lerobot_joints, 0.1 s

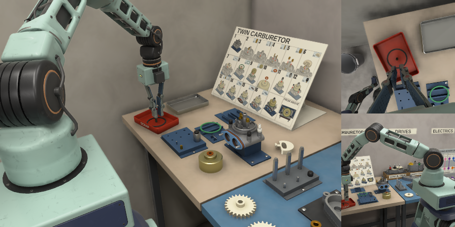R joints 30 63 -22 72 27 49 116, 484 -413 61, 2 1 -100, 8 -100 -1, 11. Torso joints 434. Base. Camera -539 -2 610, 81 -37 -46, -45 -89 -9
{"j1.pos": 30.4, "j2.pos": 62.9, "j3.pos": -21.6, "j4.pos": 72.2, "j5.pos": 27.2, "j6.pos": 49.2, "j7.pos": 116.4, "grip.pos": 8, "t1.pos": 434.2, "forward.pos": 0.0, "left.pos": 0.0, "turn_left.pos": 0.0}

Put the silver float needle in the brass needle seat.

{"j1.pos": 31.7, "j2.pos": 57.3, "j3.pos": -21.7, "j4.pos": 82.4, "j5.pos": 27.6, "j6.pos": 45.5, "j7.pos": 112.5, "grip.pos": 8, "t1.pos": 434.1, "forward.pos": 0.1, "left.pos": -0.1, "turn_left.pos": 0.0}
